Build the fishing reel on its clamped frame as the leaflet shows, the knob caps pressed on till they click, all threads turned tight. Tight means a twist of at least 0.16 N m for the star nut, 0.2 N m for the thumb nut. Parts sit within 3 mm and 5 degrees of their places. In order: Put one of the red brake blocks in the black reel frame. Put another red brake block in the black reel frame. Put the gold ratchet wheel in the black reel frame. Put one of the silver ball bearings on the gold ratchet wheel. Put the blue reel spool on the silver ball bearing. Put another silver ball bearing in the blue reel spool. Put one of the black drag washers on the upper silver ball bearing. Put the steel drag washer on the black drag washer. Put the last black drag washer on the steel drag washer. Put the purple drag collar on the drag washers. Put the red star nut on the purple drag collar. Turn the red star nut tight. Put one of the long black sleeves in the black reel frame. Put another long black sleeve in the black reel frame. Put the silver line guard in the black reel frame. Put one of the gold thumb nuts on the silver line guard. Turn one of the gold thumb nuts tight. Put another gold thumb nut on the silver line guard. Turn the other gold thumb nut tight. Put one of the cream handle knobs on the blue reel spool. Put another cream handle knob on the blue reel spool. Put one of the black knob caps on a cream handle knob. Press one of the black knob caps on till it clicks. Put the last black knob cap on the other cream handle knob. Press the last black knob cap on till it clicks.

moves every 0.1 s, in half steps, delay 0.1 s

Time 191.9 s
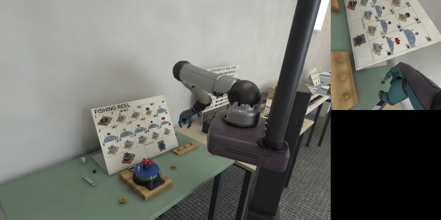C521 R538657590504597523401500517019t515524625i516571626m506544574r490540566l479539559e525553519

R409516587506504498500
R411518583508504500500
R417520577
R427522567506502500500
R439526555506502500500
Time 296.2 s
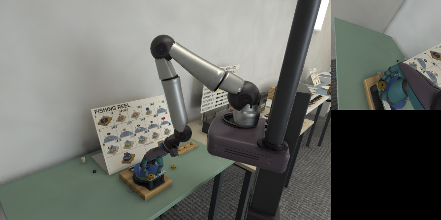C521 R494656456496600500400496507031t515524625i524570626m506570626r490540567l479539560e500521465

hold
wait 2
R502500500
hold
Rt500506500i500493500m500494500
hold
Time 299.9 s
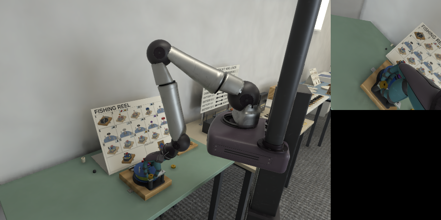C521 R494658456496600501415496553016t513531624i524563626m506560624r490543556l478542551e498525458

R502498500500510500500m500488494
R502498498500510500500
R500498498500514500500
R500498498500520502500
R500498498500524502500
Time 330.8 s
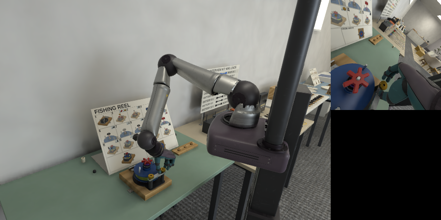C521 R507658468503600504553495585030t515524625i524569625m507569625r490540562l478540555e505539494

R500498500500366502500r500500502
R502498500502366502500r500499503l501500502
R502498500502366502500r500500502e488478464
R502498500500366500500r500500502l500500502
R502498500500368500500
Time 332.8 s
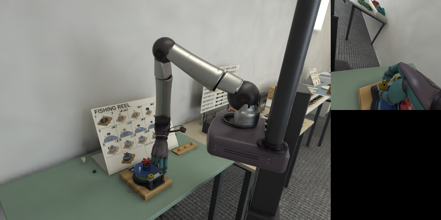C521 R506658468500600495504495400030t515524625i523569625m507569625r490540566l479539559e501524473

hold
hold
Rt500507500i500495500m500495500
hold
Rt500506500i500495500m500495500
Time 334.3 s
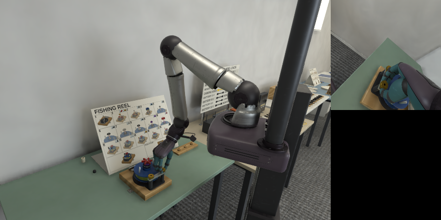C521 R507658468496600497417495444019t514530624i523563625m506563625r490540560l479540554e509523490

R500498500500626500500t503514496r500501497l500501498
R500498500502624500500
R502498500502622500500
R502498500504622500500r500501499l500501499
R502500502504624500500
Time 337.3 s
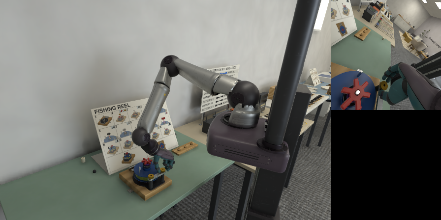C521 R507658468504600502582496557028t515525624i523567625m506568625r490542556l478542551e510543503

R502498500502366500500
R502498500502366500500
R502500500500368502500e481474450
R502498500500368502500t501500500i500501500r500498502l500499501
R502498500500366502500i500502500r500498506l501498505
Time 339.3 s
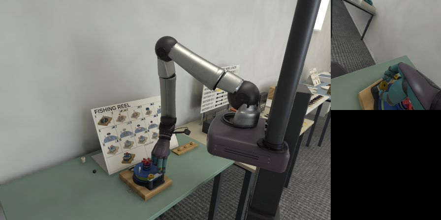C521 R506658468498600495487495401031t515524624i523569625m506570625r490540566l478540559e504522480

R502500504500472498500
hold
hold
hold
R502500500t500505500i500497500m500495500
hold
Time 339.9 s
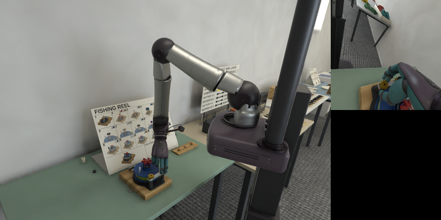C521 R507658468500600495506495400031t515524624i523569625m506570625r490540566l478540559e501524474

R502498500500502500500t500505500i500496500m500495500
R502498500t500504500i500496500m500495500
Rt500499500m501500500
R502500500500508500500i500496500
R504500500500546500500t500505499i500499500m500496499
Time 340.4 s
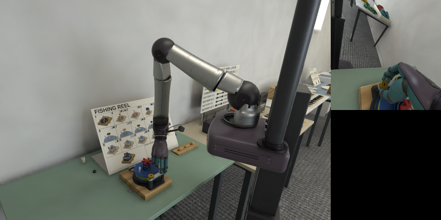C521 R507658468501600495505495400023t515527625i524564625m506565626r490540566l478540559e501524474

R504500500500588500500t501511497i500498499m499494498r500500498l501500498e527488560
R504498500500620502500t501509498i500500499m500496498r500500497
R504498500500630502500t502509498i499499499m500497498l501501497e539494576
R504498498500630500500t502510498i499498500m500496499r500500497
R504498498500628500500t503512497i499496499r500500497l500500498
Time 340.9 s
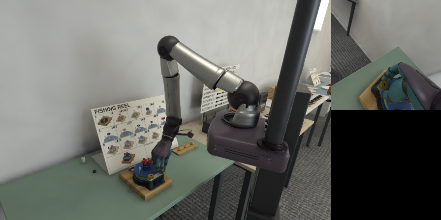C521 R506658468497600496445495416020t514529624i524564625m506563625r490540563l479540557e507522486

R502498498500626500500t503513497m500494498r500500497l500500498e496528518
R502500498500626500500m500495498r500500497l500500498
R502500498502624500500r500501497l500501498
R502500498502622500500r500501497l500501498
R502498500504622500500l500501498
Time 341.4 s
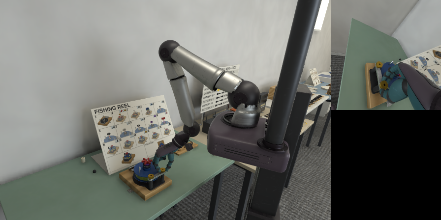C521 R506658468496600499400496508019t514529625i523563625m506562625r490541558l478541553e506529489

R502498500502624500500
R502498500502626500500r500501499
R502500498502630500500e488524492
R502500498502632500500
R500498500502632500500r500502499l500500499
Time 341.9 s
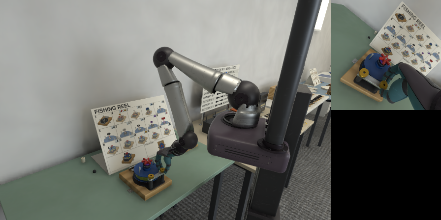C521 R507658468498600503449496586019t515529625i523563625m506562625r490542556l478542551e502535486

R500498500502632500500e510526536
R500500500500634500500
R500500502500634500500
R500500502500634500500
R500498502500634498500
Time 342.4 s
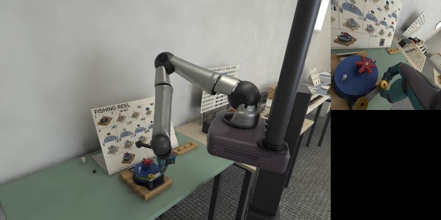C521 R507658468502600504546496589019t511529624i523563625m507562625r490543556l478542551e505541495

R500498502500634500500t509514496i499495499m499494498e545532575
R498498506500618500500t512514497i499494499
R496498508500588500500
R498500508500562500500t512512497i499493498m500498500
R500500508500548500500
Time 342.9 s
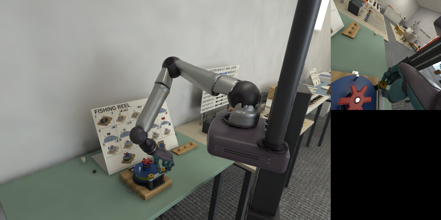C521 R507658467505600501596495527015t510532624i523564625m506559624r490543556l478542551e513545506

R500500510502546500500
R502500510502546500500
R502500510502536500500
R502500510500522500500
hold
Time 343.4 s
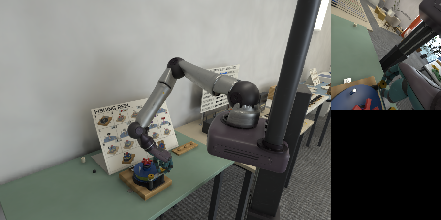C521 R506658467505600499599495491016t511531624i523564625m506559625r490543556l478542551e519547513

hold
hold
R502498502500500500500
hold
Ri499491497m500499499
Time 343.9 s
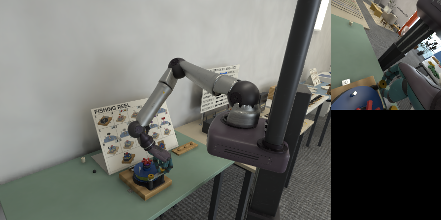C521 R506658467505600498599495488016t513531624i523565625m506559625r490543556l478542551e519547513

R504500504
R502498500500500500500
Ri499492498m500497499
hold
hold
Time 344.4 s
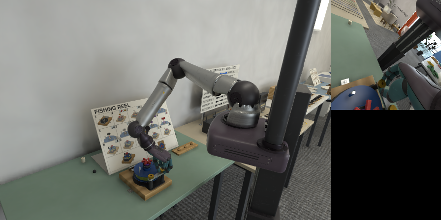C521 R506658466505600498599495488015t515531624i524565625m506556623r490543556l478542551e519547513

R504500504
R502498500500500500500
hold
hold
hold
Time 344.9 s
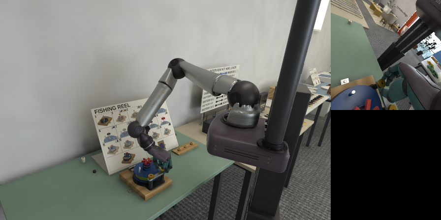C521 R506658466505600497599495488014t516531624i524565625m506555623r490543556l478542551e519547513

R506500510502500500500t505510497
R506500516504492502500t502505499i499496499
R506500516504454502500t500499500i500501500
R506500512504410502500t501498500i500503500m500503500
R504500510502380500500t502497500i500505500m500505500
R502500508502370500500t502495500i500505500m500512501r500499502l500499501
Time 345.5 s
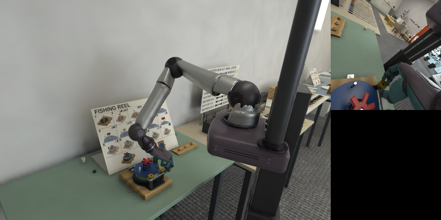C521 R507658467504600501595496530021t515527624i523568625m505558623r490543556l478542551e512545506

R500500506502366500500i500501500m501513502r500498506l501498505
R502500500502366500500t499496500m501511502r500498504l501499504e457474428
R502500498502366500500m501503501r500497504l500500504
R504500496500368500500t498497500m500499500r500498504l500499504
R504500498500366500500l501499504e479474446
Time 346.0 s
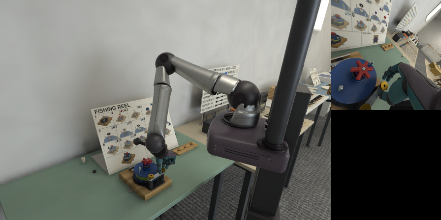C521 R506658469501600505534495594031t517524624i523569625m506571625r490540562l478540556e505539494

R504500498500366500500t497498500
R504500498500366500500t499501500r500500502
R504498498500368500500t500502500l500500501e498482482
R506498498500370500500r500501501
R504498498498372502500
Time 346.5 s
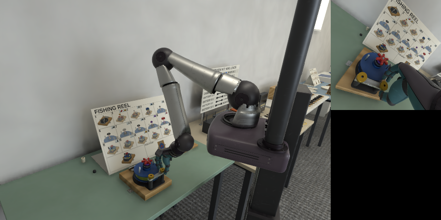C521 R506658468498600504438495578031t515524624i523569625m506570625r490539566l479539559e501534484

R506498498498374502500
R506500498498376500500
R506498500500376500500
R506500502500376500500
R506498502500374500500
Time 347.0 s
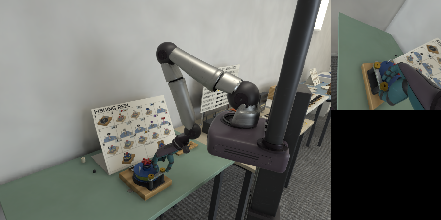C521 R506658467495600499401495485031t515524624i523569625m506570625r490540566l479539560e506526488

R506500504498374500500e518468506
R506500506500372500500
R506500506500370500500
R504500504500368498500e469500436
R502500504500366498500
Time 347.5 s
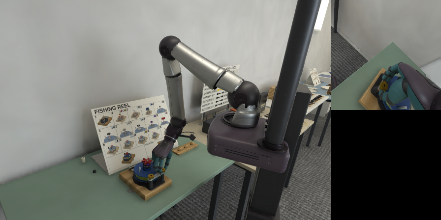C521 R506658468497600495458494410031t515524624i523569625m506570625r490540566l479539560e506522484

R502500504502390498500
R502500504502434498500
R504500502
hold
hold
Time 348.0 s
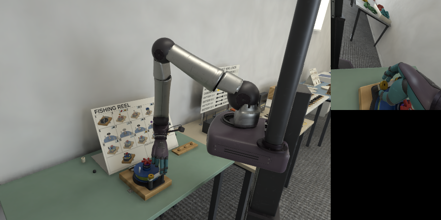C521 R507658468500600496506496400031t515524624i523569625m506570625r490540566l479539560e502524474

hold
Rt500505500i500495500m500495500
hold
Rt500504500i500495500m500495500
Rt500501500i500495500m500495500
Rt500499500i500495500m500495500
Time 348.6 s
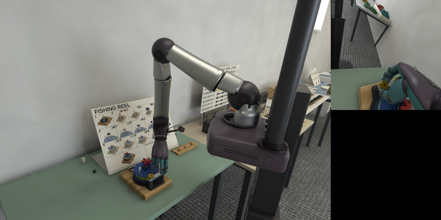C521 R507658468500600496506496400021t515528624i524563626m506564626r490540566l479539560e501524474

R502498500500508500500t500501500i500499500m500499500
R502500502500542500500t501507499i500498499m500499499r500500499l500500499
R502500502500580500500t501512497i499496498m500497498r500500497l501500497
R504498500498608500500m500496498
R504498500500618502500t501508498r500500497l501500497
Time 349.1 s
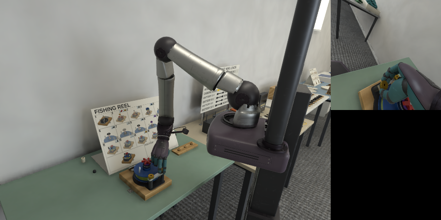C521 R506658468499600496476496403019t515529624i524562625m506563625r490540564l479539558e503523478

R504498498500620502500i499496499m500497499r500500497e533500566
R502498498500618500500t501509498l500500498
R502498498500618500500t502511497i499495499m500496498r500500497l500500498
R502498500500620500500t502512497m500495498l500501498e486532504
R502498500502620500500r500501497l500501498
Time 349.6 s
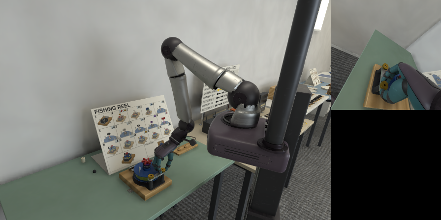C521 R506658468496600497408495460019t514528624i523562625m506563625r491540559l479539554e510523492

R502498500502620500500t503512497l500501498
R502498500504618500500r499501498l500501498
R504498500502618502500
R504498500502620500500
R504498500502614500500r500502499l500501499e486528486
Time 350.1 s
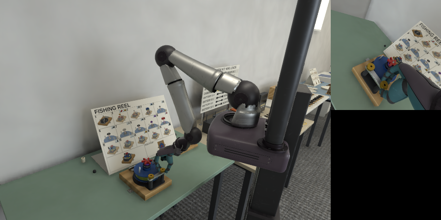C521 R506658468496600501413496549019t515529624i524562626m506563625r490541557l478541551e504532488

R504498498502580500500
R504498498502540500500
hold
Rt501509498i499494498m499496498
Rt501510497m499495498
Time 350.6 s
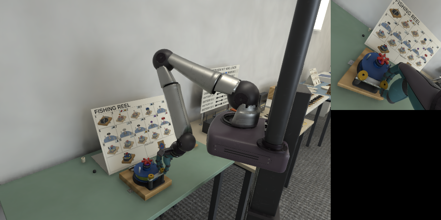C521 R507658468497600504442495582019t516530624i524563626m506564625r490543556l478542551e502535486

Rt501514496i499491497m500493497l500500501
R502498502t502524491i498486495m500488495r500500501
R502498502500502500500t504531486i497482493m499484492
R502498502500514500500t503528488i497484494m499486493
R502498502500528500500t502521492i497487495m500489495r500500499l501500499
R502496502500538500500t502523491i497486495
R502496500500542500500
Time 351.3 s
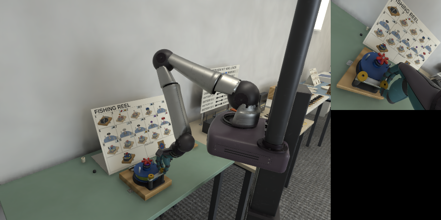C521 R507658468498600504448495585017t516531624i524562625m506562625r490543556l478542551e502536486

R504498500500542500500i498487495
R504498500500542500500
R502496502500542500500
R502496502500542500500e506508516
R502496502500542500500
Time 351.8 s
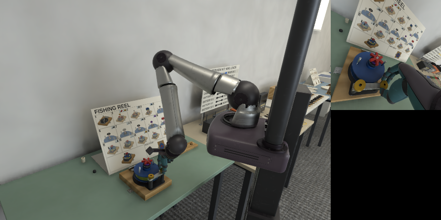C521 R507658468499600505478495597017t515530624i524562625m506563625r490543556l478542551e502537487

R502498502500542500500
R504498502500542500500
R504496500500542500500t503526490i497486495m499488495
R504496502500542500500t503527490
R504496502500542500500t504529488i497485494m499487494
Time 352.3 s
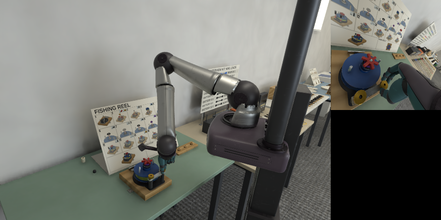C521 R506658468501600505514495599017t515530624i524562625m506562625r490543556l478542551e503539491

R504498502500542500500t504532486i497483493m500485493
R504498502500542500500
R504496502500542500500t506532486e512512524
R504496500500540500500i496484494
R504496500500532500500
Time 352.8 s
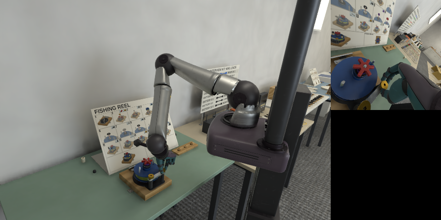C521 R506658468502600504544495590016t511530624i525561625m507563625r490543556l478542551e505542496

R504498500500492500500t511532486
hold
R504498500t513533486
hold
hold
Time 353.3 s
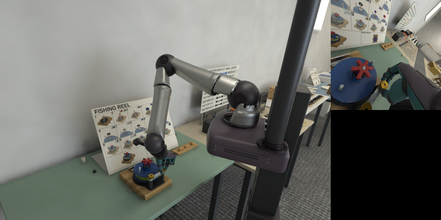C521 R506658468502600504544495590017t511531624i525561625m507562625r490543556l478542551e505541495

R504498502500508502500t512533485i496483493
R504498502500516502500
R504498502500522500500
R504498502500524500500t514533485
R504498502500520500500
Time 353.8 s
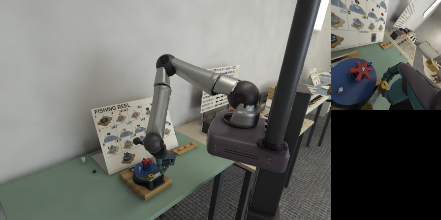C521 R506658468503600504551496586017t510531623i524561625m507562625r490543556l478542551e506542496

R504498502500516500500
R502498500500496500500t517533485
hold
Rt518533485
hold
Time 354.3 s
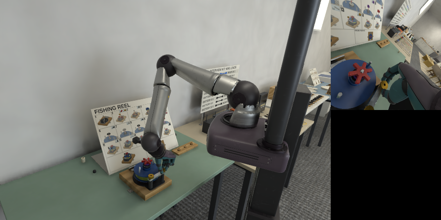C521 R507658468503600503553495585017t510531623i524562625m507562625r490543556l478542551e506542496

Rt518533485i497482493
Rt511519494i498490497m499491496
Rt501502500i499499500m500499500
R502496502t500498500i499502500m500502500
R504490502t500496500i500504500m500504500
R504484500t502493500i500508500m500507500r500499502l500499501
R502480500t504494500i500507500r500499504l500499503
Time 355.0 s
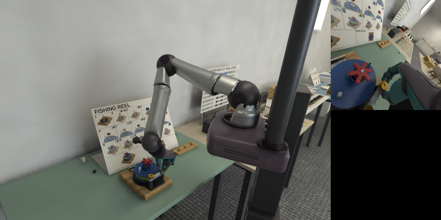C521 R507658468503600503553495584022t510527624i524564625m507565625r490543556l478542551e506541497

R502482500t504497500i500504500r500498507l501498506
Rm499501500l500499504
Rr500500504
Rt501501501r500500502l500500502
Rr500500502
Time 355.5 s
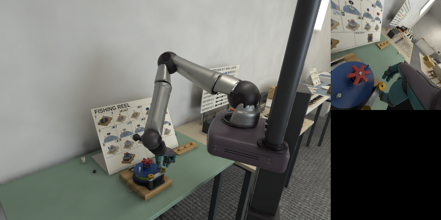C521 R507655468503600503554496584034t514522624i524571625m506571625r490541563l478540556e507539497

Rr500500502
Rt501503500i499498500m500498500l501499502
R500498500t500501500i500499500m500499500l500500501
R500498500500482500500i500499500l500500501
R500500500500444500500l500500501
R502500500500408500500e484480464
R504498498500388502500
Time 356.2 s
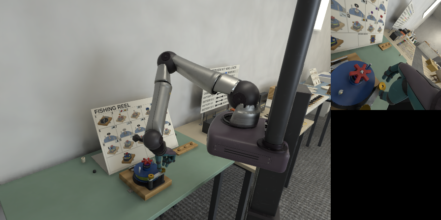C521 R506655468502600504536496593030t515524625i524569625m506570625r490541566l479539559e505537493

R504498500500382502500
R504498500500380500500e492474472
R504498500500380500500
R504498500500382500500
R504498500500382502500e512478508
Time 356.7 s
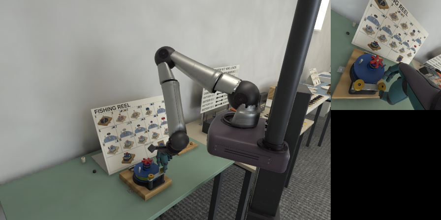C521 R506655468499600504449496586030t515524625i524569625m506570625r490541566l479539560e504531487

R504498500500382502500
R506500500500400500500
R506506500500438500500
R504512502
R502518502
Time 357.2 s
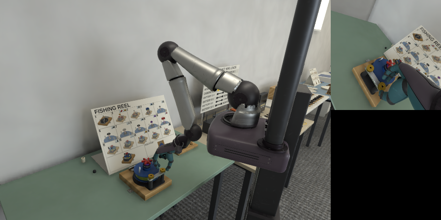C521 R506656468496600502405496531030t515524625i524569625m506570625r490541566l479539560e507528490

R502514500
R502508500
hold
hold
hold
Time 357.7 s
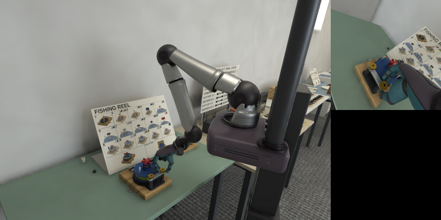C521 R506658468496600502405496530030t515524625i524569625m506570625r490541566l479539560e506531491

Rt500506500i500495500m500495500
R502500500
Rt500506500i500495500m500495500
Rt500500499i500495500m500495500
Ri500495500m500495500
Rt500503499i500499499m500499499
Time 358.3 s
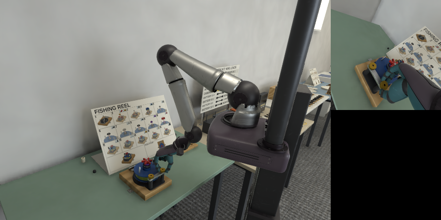C521 R506658468496600502405496530021t515527625i524563626m506563626r490541566l479539560e506531491

R504500500498502500500t502518496i499495498m500495497r500500499l500500499
Rt503530490i498489496m500489495r500500497l500500497
Rt504537484i497484494m499484492l501500497
R500498500500502500500t504535485i497483494r500500497
R500498500500514500500t504534485i497483493m499483492r500500497l501501498
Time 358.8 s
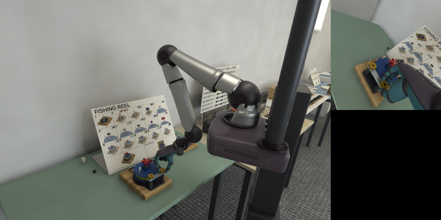C521 R507658468496600501405496531017t515531624i524562625m506563625r490541563l479539557e506531491

R500498500502528500500l500500498
R502498500502538500500m500484493r500500497l500500498
R502498500502540500500i497484494l500500498
R502498500500540502500r499501497l500501498e496514502
R502498502500540502500
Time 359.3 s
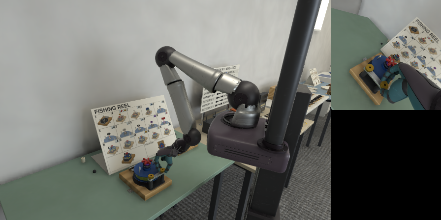C521 R506658468497600503416496554017t513531624i524561625m506563625r490541559l479540553e504533489

R502498502500540500500
R502498502500540500500t507534485m499483492r500501498l500501498
R502498500500540500500
R502498502500542500500
R502498502500542500500
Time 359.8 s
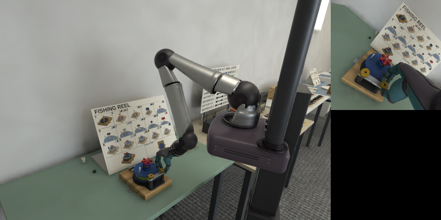C521 R506658468498600503437496577016t512531624i524561625m505563625r490542556l478541551e503536489

R502498502500540500500
R504498502500530500500t508534485r500501500
R504498502500522500500
R504498500500516500500
R502498500500514500500
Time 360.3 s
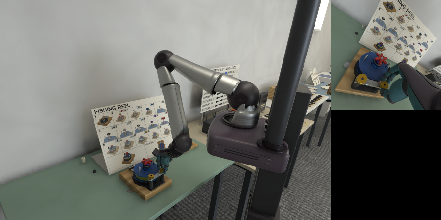C521 R506658468498600504456496590016t513531624i524561625m505563625r490543556l478541551e503537489

R502498500500514500500
R504498502500514500500e502504506
R504498502500514500500t509534485
R504498502500514500500
R502498500500514500500
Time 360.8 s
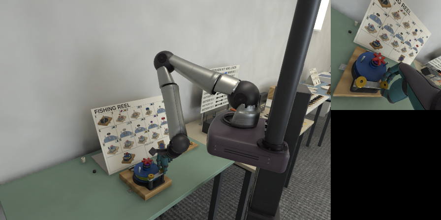C521 R506658468499600504465496594016t513531624i524561625m505563625r490543556l478541551e503538490

R502498500500514500500
R504498500500514500500
R504498502500514500500
hold
R502498500500498500500t510534484i496483493
